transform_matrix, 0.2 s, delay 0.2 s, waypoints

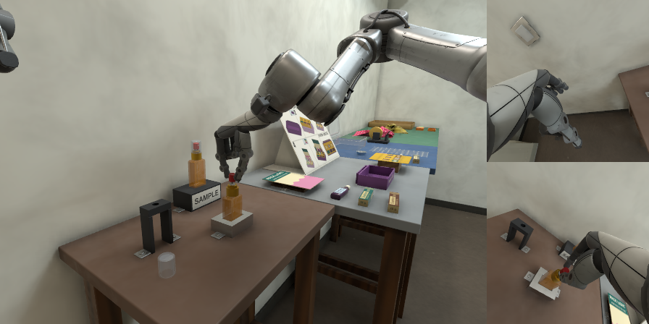R 581 -341 130, 6 -7 -100, 91 -41 9, 4, tips 16 36 134, 17 62 135, 7 49 68, -11 47 60. L 690 53 319, 0 0 -100, -100 0 0, 104, tips 9 10 133, 25 -112 135, 6 -113 135, -11 -113 131. Camera 446 204 292, 19 -95 -24, -98 -20 1
right matrix: 0.413 0.909 0.062 0.581 0.910 -0.409 -0.072 -0.341 -0.040 0.086 -0.996 0.130; gripper: 0.004; thumb: 0.016 0.036 0.134; index: 0.017 0.062 0.135; middle: 0.007 0.049 0.068; ring: -0.011 0.047 0.060
left matrix: 0.001 -1.000 -0.002 0.690 -1.000 -0.001 0.002 0.053 -0.002 0.002 -1.000 0.319; gripper: 0.104; thumb: 0.009 0.010 0.133; index: 0.025 -0.112 0.135; middle: 0.006 -0.113 0.135; ring: -0.011 -0.113 0.131

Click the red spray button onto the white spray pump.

right matrix: 0.413 0.909 0.062 0.581 0.910 -0.409 -0.072 -0.341 -0.040 0.086 -0.996 0.128; gripper: 0.000; thumb: 0.016 0.048 0.130; index: 0.019 0.050 0.130; middle: 0.007 0.049 0.067
left matrix: 0.002 -1.000 -0.002 0.690 -1.000 -0.002 0.002 0.053 -0.002 0.002 -1.000 0.319
